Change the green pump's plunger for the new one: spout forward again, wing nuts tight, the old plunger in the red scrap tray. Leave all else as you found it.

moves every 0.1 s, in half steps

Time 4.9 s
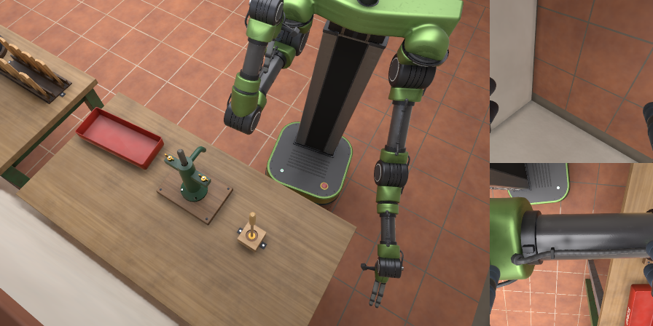C563 R517704463500600500462500408126t500425646i512574647m488574647e494726415 L632869295498588452538545581126t500575645i512426647m488426647e633784389

R500500503 L500498503
R500496503 L500494503
R500488503e500494500 L500486503e499484496
R500476503e500480500 L500474503e499472496
R501462504e500468500 L501460502e500456494
R501452504e500456500 L500448503e500452497
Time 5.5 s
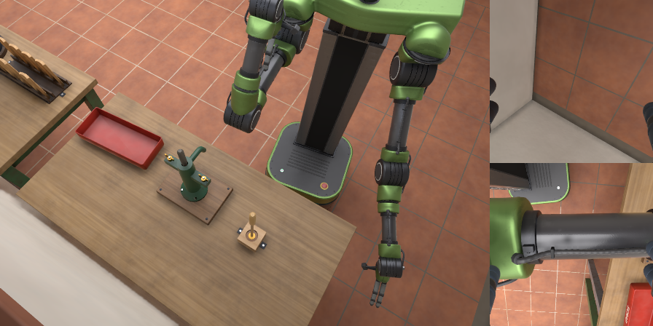C563 R517701463500600500462500408126t500425646i512574647m488574647e494722415 L632866295498588452538545581126t500575645i512426647m488426647e633781389

R501440504e502444499 L500436503e500452500
R500442503e500446500 L500440503e500450500
R500446503e500450500 L501444504e500448497
R500450503e500456500 L500448503e499444496
R500448503e500454500 L500446503e499444496
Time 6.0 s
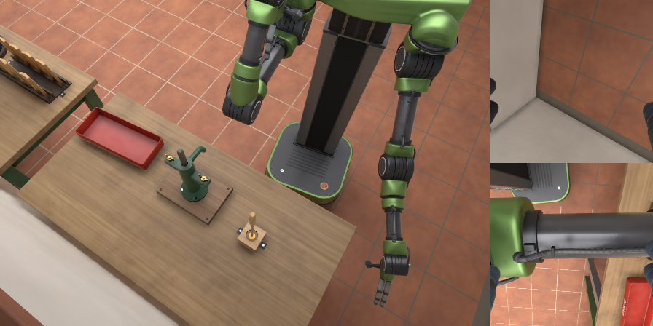C563 R517689463500600500462500408126t500425646i512574647m488574647e494710415 L632853295498588452538545581126t500575645i512426647m488426647e633771390

R500448503e500452500 L500446503e499444496
R500450503e500454500 L501448502e500442494
R500448503e500454500 L501448502e499444496
R500450503e502456499 L501448502e499444496
R500448503e502454499 L500446503e499446496
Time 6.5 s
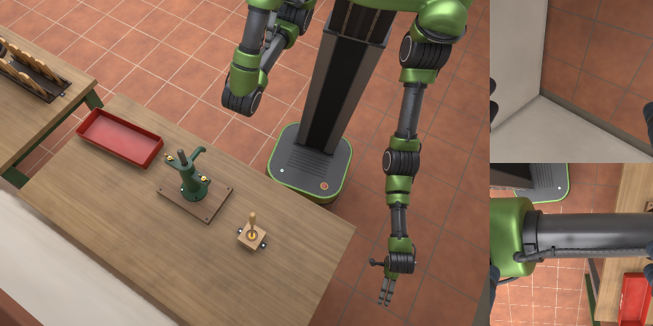C563 R517677463500600500462500408126t500425646i512574647m488574647e494699415 L632842295498588452538545581126t500575645i512426647m488426647e633760390

R500452503e502456499 L500450503e499444496
R500452503e500456500 L500450503e499446496
R500452503e500456500 L500450503e499446496
R500452503e500456500 L500448503e499446496
R501450504e502456499 L500448503e499444496
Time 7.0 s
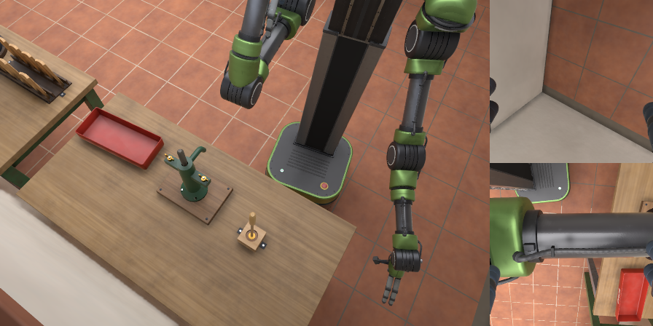C563 R517667463500600500462500408126t500425646i512574647m488574647e494688415 L632832295498588452538545581126t500575645i512426647m488426647e633750390

R501450504e502454499 L500448503e499444496
R501450504e502456499 L500448503e499444496
R500452503e500458500 L500450503e499444493
R500460503e501464502 L500456503e498440491
R500470503e501476502 L500468503e498444488
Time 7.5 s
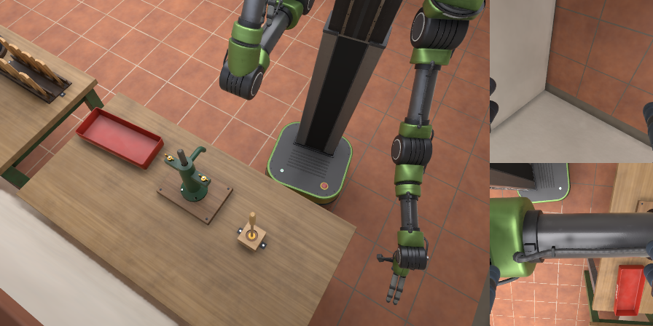C563 R517656463500600500462500408126t500425646i512574647m488574647e494678415 L632821295498588452538545581126t500575645i512426647m488426647e633739390

R500482503 L500480503e499462490
hold
hold
hold
R505504496499506496500t500506500i500494500m500494500 L490490498497494503500t500493500i500507500m500507500
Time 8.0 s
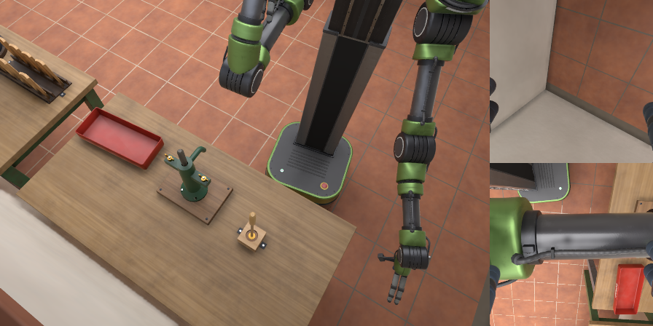C563 R517654463500600500462500408126t500425646i512573647m488573647e494676415 L632819294498588452538545581126t500575645i512426647m488426647e633735389

R508510488501512492500t500512500i500488500m500488500 L478480495495486507500t500488500i500512500m500512500
R512518474503522482500t500511500i500489500m500489500 L458468488492476512500t500488500i500511500m500511500
R514522461505530478500t500511499i500490499m500490499 L445458484492468515500t500489500i500511500m500511500
R516526454505536475500t500511499i500489499m500489499 L436452484491462518500t500489500i500511500m500511500
R517528452506538474500t500511500i500489500m500489500 L432448485491458521500t500489500i500511500m500511500
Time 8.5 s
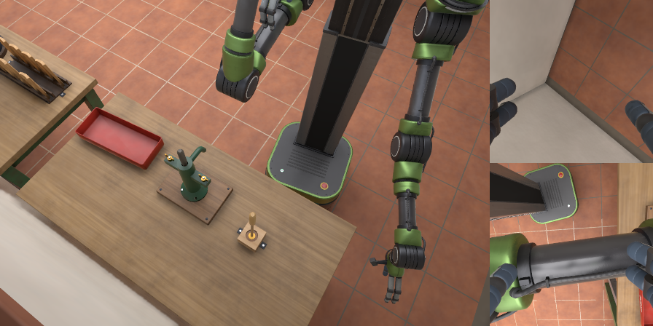C563 R521659455514599502445509417094t500444645i512555646m488555646e491686418 L622812291500585447516552584095t500556646i512445647m488445647e630735389

R517526452506538474500t500512500i500488500m500488500 L431448490493458522500t500489500i500511500m500511500
R517524452506538474500t500513500i500487500m500487500 L430446494495458522500t500489500i500511500m500511500
R517522452506538474500t500512500i500488500m500488500 L431446499497458521500t500489500i500511500m500511500
R514522449509538474500t500512500i500488500m500488500 L429446503498458523500t500489500i500511500m500511500
R511524446509540474500t500512500i500488500m500488500 L430446507500460524500t500489500i500512500m500512500
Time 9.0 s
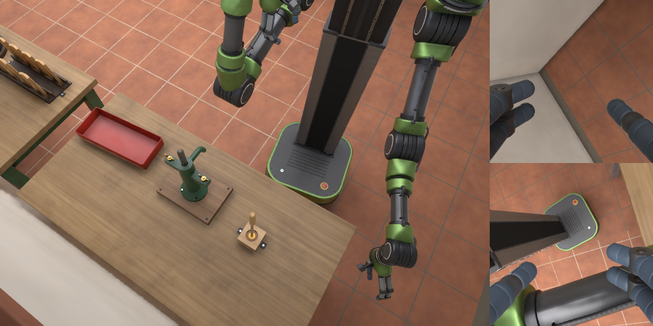C563 R524664444534594501427527437059t500462646i512538647m488538647e488700425 L606801290504584445480554581062t500540646i512461647m488461647e626735390

R506524442509540477500t500508499i500494499m500494499 L431446512502460524500t500497500i500502500m500502500
R503526439507542478500t500502500i500498500m500498500 L432446516505460525500t500486497i500511498m500511498
R499528438509542479500t500506499i500495500m500495500 L432446522507460523500t500497499i500502499m500502499
R498532436509542479500t500517496i500486498m500486498 L434446527508460525500t500486497i500511498m500511498
R494536434510544481500t500504500i500497500m500497500 L435444532508460525500t500502501i500501501m500501501
